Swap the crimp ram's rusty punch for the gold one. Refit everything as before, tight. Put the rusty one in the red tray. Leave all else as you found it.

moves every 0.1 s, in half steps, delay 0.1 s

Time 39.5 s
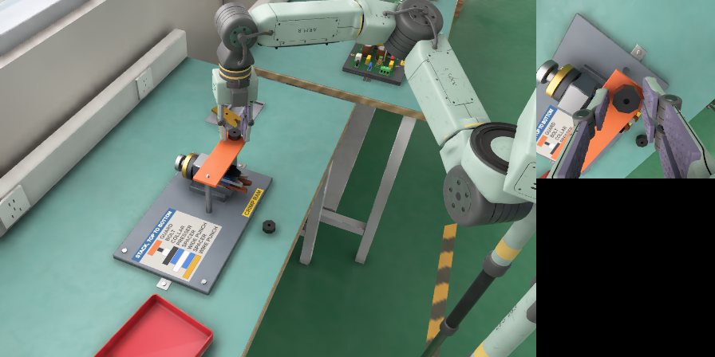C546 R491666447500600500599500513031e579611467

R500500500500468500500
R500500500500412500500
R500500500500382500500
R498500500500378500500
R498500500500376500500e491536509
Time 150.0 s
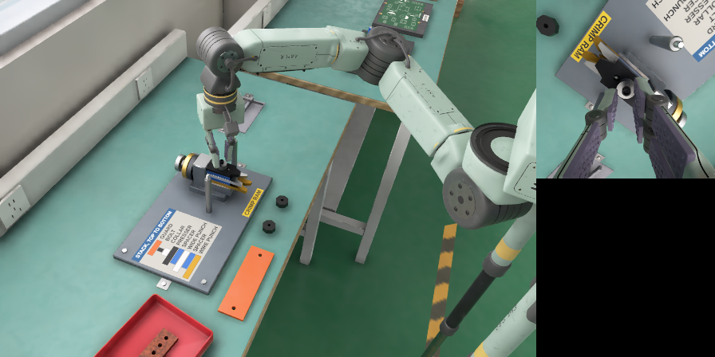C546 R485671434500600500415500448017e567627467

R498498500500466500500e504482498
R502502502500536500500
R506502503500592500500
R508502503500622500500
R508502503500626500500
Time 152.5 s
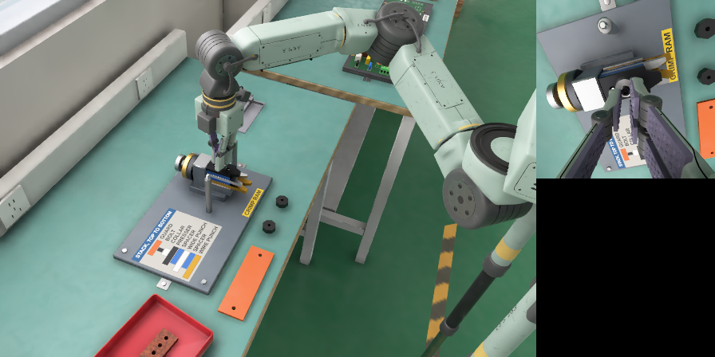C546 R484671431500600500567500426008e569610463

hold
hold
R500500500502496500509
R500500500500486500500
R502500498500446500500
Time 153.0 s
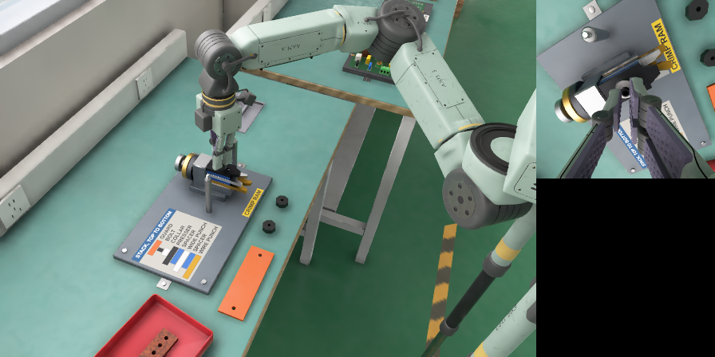C546 R484671431500600500564500423009e569610463

R504500498500406500500
R506500495500382500500
R508500497500374500500
R508500499500376500500
R506500501500376500500e499534512
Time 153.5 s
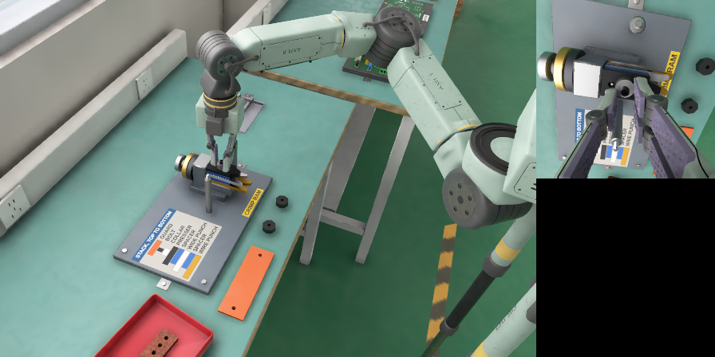C546 R485671431500600500599500489017e569615465

R504500504500378500500
R504500504500378500500
R505500506500378500500
R505500506500374500500
R503500506500374500500
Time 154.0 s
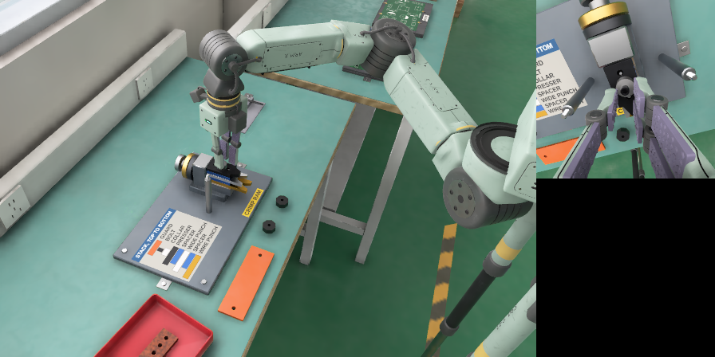C546 R487671432500600500547500588017e569624467

R501500506500376500500
R499502506500376500500e502498500
R497502506500378500500
R497498506500376502500
R494500505500374500500e500500500
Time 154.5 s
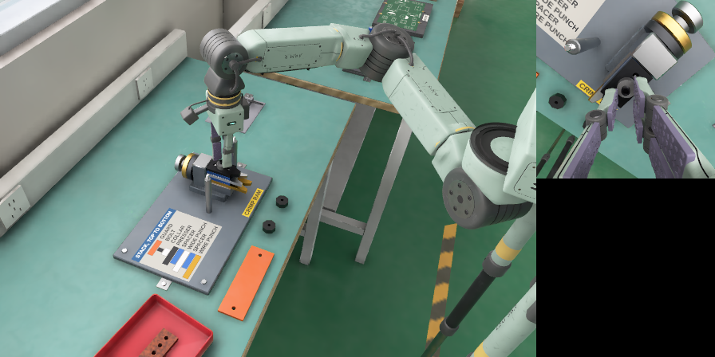C546 R487671433500600500443500582017e569626468

R494500505500376500500e500490498
R494498503502376500500
R494500501500374500500
R494502499500376500500e494498497
R492500499500374500500e498488496
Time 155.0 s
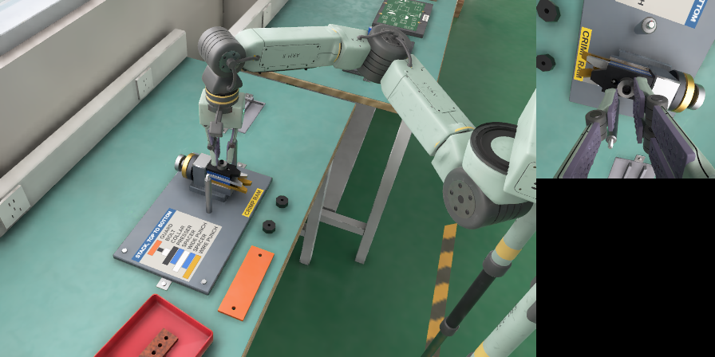C546 R485671434500600500401500487017e567626467

R494498497500384502490e496494496
R496500496500420500500
hold
R502500502500536500500
R506500503500592500500
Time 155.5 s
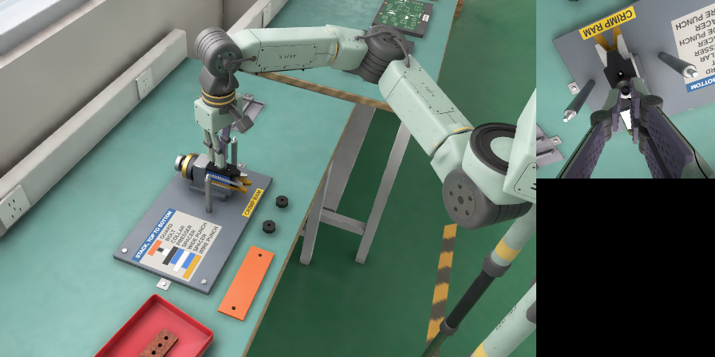C546 R484671433500600500430500429009e567625467

R508500503500620500500
R508500503500626500497
R508500501500628500500
R508500499500626498500
R508500497500628498500
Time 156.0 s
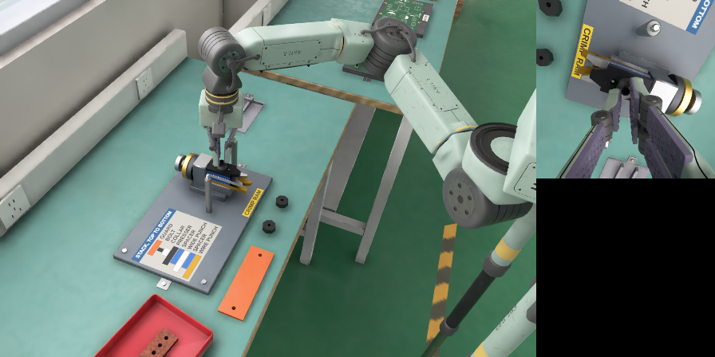C546 R486671434500600500403500525009e570619466

R508500497500624500500
R506500495500626500500
R506500495500626500500e505476493
R503500494500624498500e500496498
R501500494500624498500
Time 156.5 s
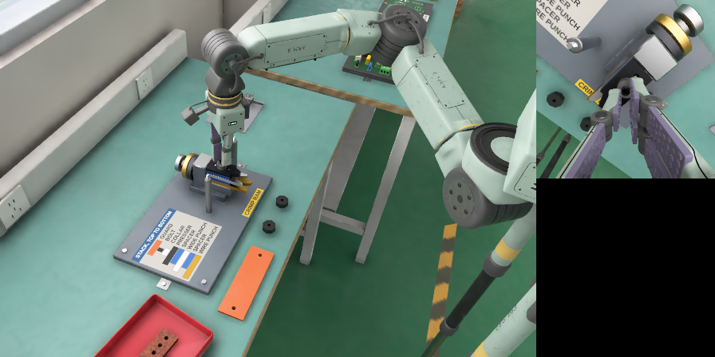C546 R487671432499600500480500598008e571614465

R499500494500624500500e494506501
R499500494500626500500
R498500496500624500500e496502498
R496500496500626500500e494504499
R496500498500624500500
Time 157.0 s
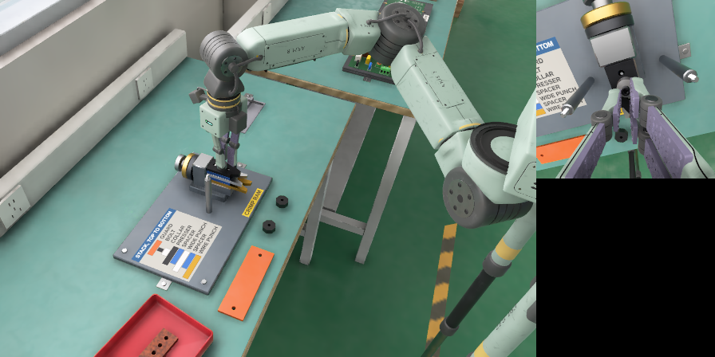C546 R486671431500600500578500562008e570614465

R494500499498624500500e494504499
R494500501498626500500e494504499
R494500503500628500500
R494500505500628500500
R496500504500620500500
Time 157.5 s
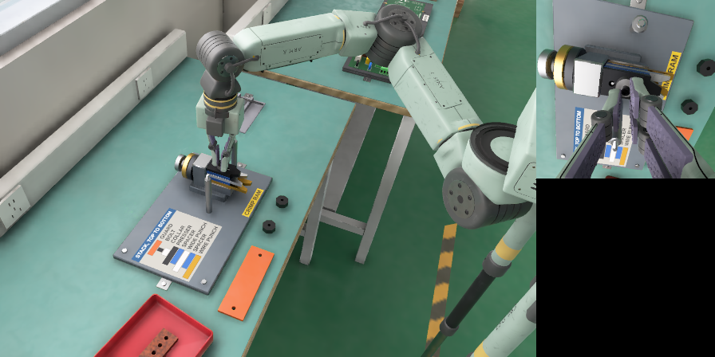C546 R485671431500600500591500459008e569611463

R498500504500578500500
hold
hold
hold
R502500502500496498509
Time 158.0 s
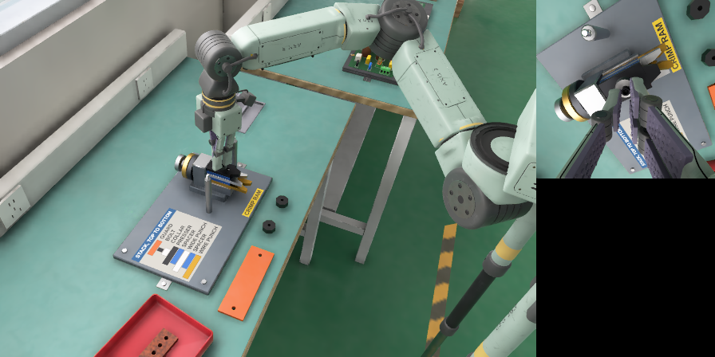C546 R484671431500600500563500422008e569608462

R502500500500486498500
R504500500500446500500
R504500496500404500500e499530512
R506500497500382500500
R506500497500378500500
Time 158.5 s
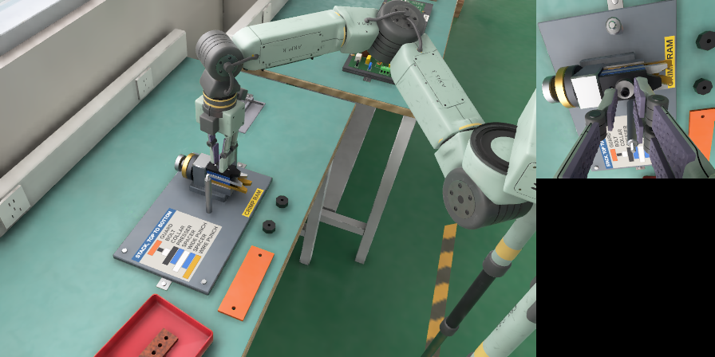C546 R485671431500600500595500468018e569613464

R506500499502376500500
R506500501500376500500
R506500503500378500500
R507500505500378500500
R505500506500378500500
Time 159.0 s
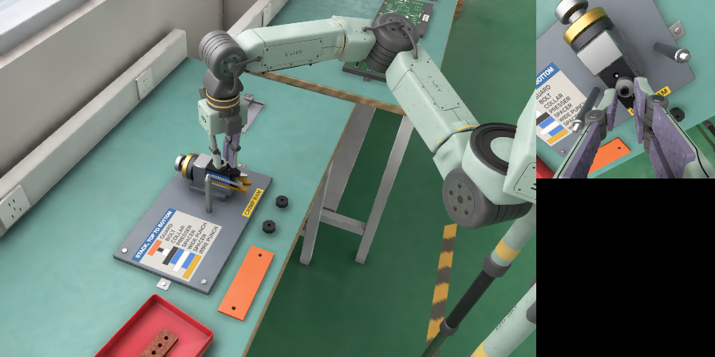C546 R487671431500600500572500569018e569620466

R503500506500376500500e497532508
R501500506500378500500
R501500506500378500500
R499500506500376500500
R499500506500376500500e502496500
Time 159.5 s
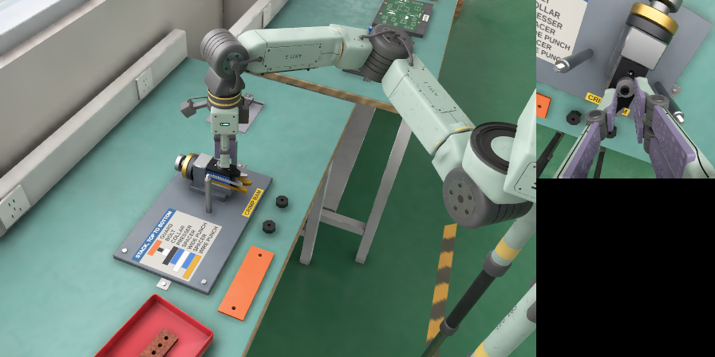C546 R487671433500600500482500598018e569626468

R496500504500378502500
R494500505502378502500
R494502503500376500500e496502498
R492500503500378500500e500484496
R494498503500376500500
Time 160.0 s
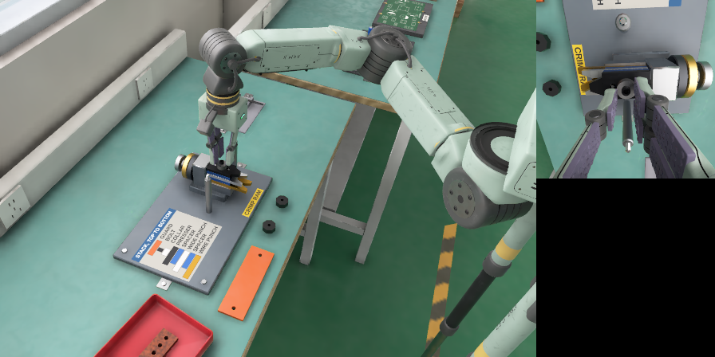C546 R486671434500600500402500520018e568625467

R494500501502376500500
R494502497502376500500
R494500497500382500489e498490496
R496498496500420500500
hold
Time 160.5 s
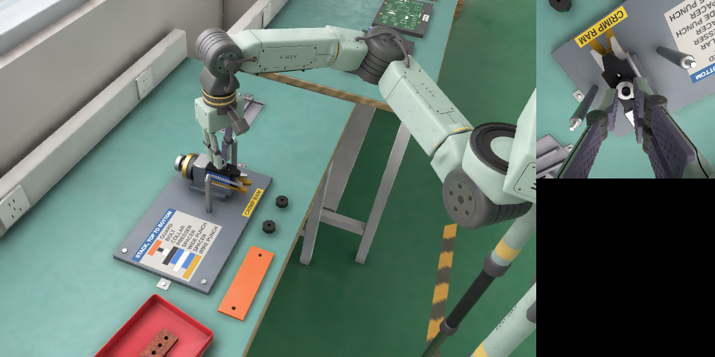C546 R484671433500600500429500430010e567625467

R502502502500536500500
R504504504500592500500
R506504503500620500500
R508504501500626500500
R508504501500628500500
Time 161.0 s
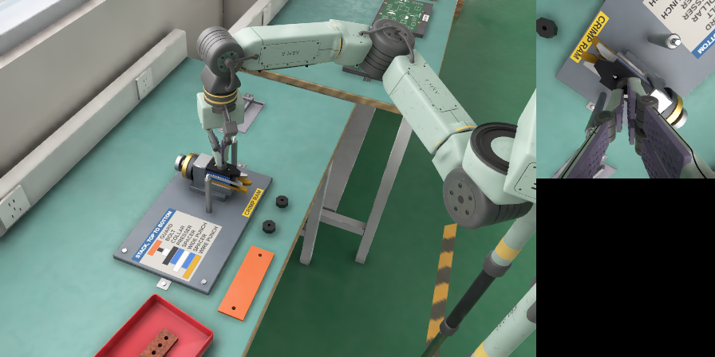C546 R485671434500600500400500492003e569621466

R508504499498626500500
R508504497498628500500e509466493
R506504495500630500500
R503504494500628500500e505476493
R503504494500628500500e500500500
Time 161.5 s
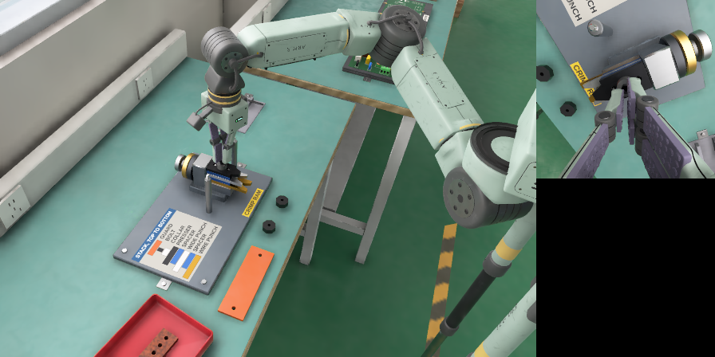C546 R487671433500600500448499586003e571613465

R501504494498626500500
R499504492498626500500e496506500
R497504492500626500500e496500498
R497504492500624500500e492506499
R495504494500626500500e494502499
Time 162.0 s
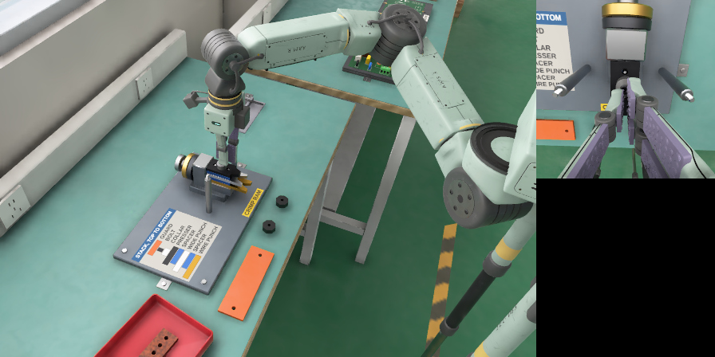C546 R487671432500600501553500585003e571613465

R493504495498628500500
R494504497498628500500e494504499
R494504497500628500500
R492504499500626500500e492506499
R492504501500624500500e492510501
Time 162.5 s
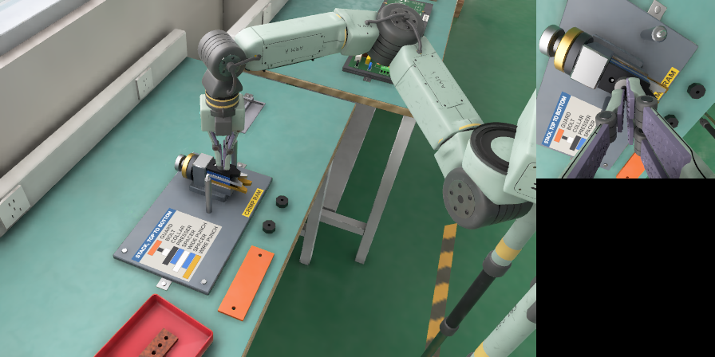C546 R485671431500600501599500490004e569613464

R492504503498626500500e496502498
R494504503498618500500
R496504502500576500500
R498504500500532500500
hold
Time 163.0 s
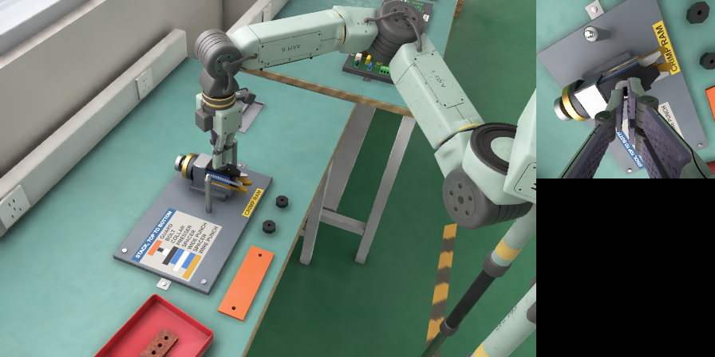C546 R484671431500600500563500423003e569611463

hold
R500502500500500500500
R500498500500500500512
hold
hold
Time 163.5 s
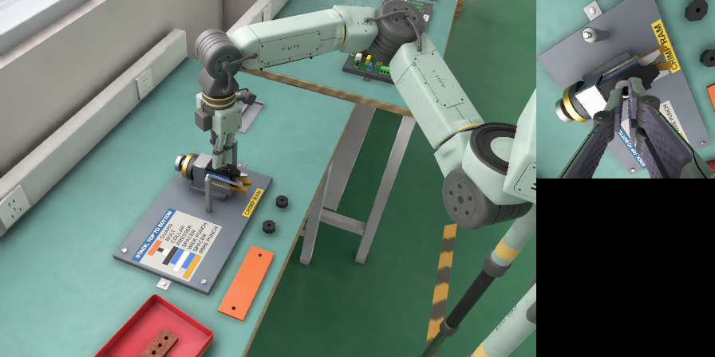C546 R484671431500600500563500422013e569611463

hold
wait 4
R498504500
hold
hold
hold
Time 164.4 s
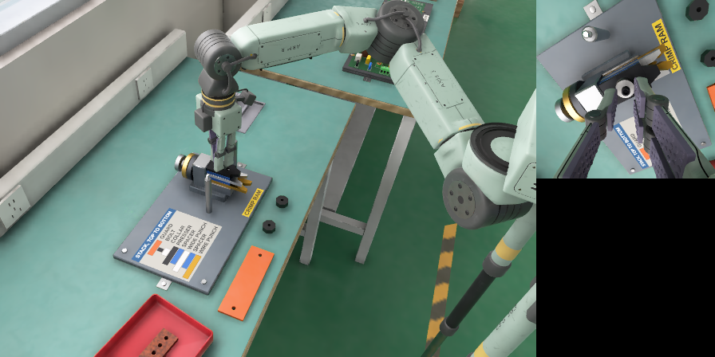C546 R484671431500600500563500422018e569611463

R500500498500496500500
R500500498500486500500
R502500498500448500500
R506502497500406500500
R506502497500380500500
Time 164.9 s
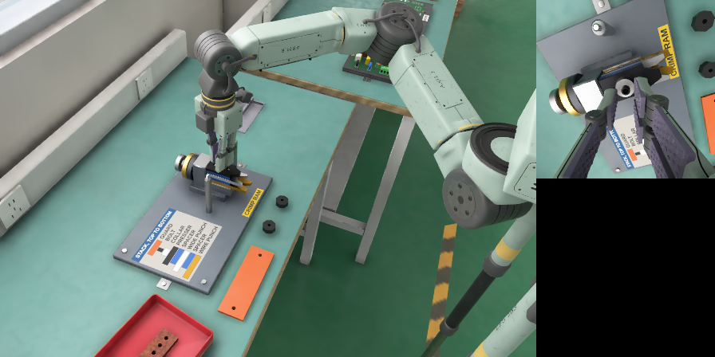C546 R484671431500600500586500448018e569613464

R506500497500376500500
R506500499500376500500e499534512
R508502501500376500500
R506502503500376500500
R506502503500376500500
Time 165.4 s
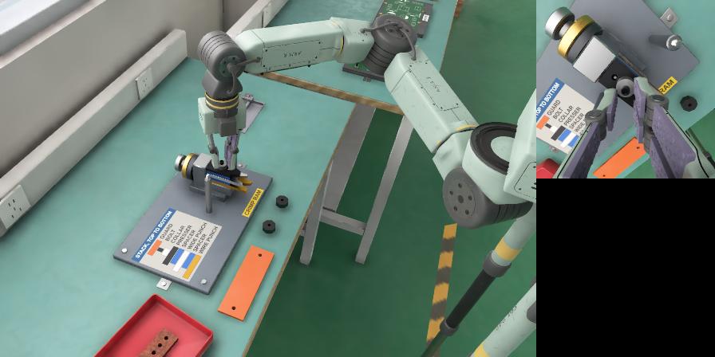C546 R486671431500600500586500552018e569621466

R505500506502376500500
R503500506502378500500
R503500506500376500500
R501502506500376500500e502512504
R499502508500374500500e504498502
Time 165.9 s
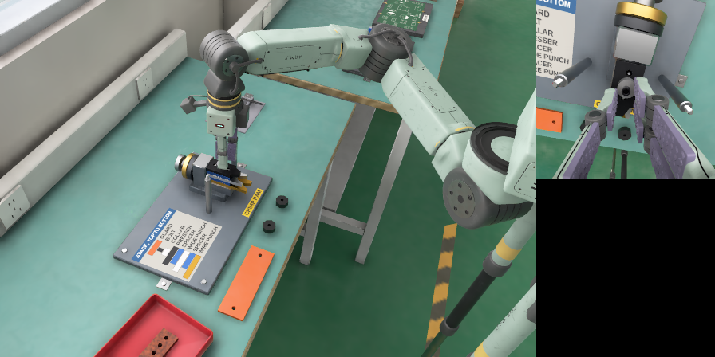C546 R487672432500600500493500600018e569626468

R497500506500376500500
R497500506500378500500
R496502504500376500500e496502498
R494502505500376500500e498490496
R494500503502376500500
